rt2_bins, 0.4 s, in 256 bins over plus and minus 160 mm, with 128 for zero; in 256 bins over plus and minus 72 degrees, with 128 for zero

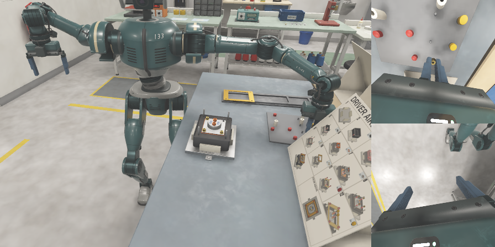R 250 -379 235, 0 0 -100, -18 98 0, 110. L 367 696 50, 1 -1 -100, 23 97 -1, 10. Base. Camera 1163 213 604, -83 -3 -56, -4 100 1

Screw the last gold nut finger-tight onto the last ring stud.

0 128 128 128 128 128 128 0 124 79 156 129 128 112 254 128 128 128
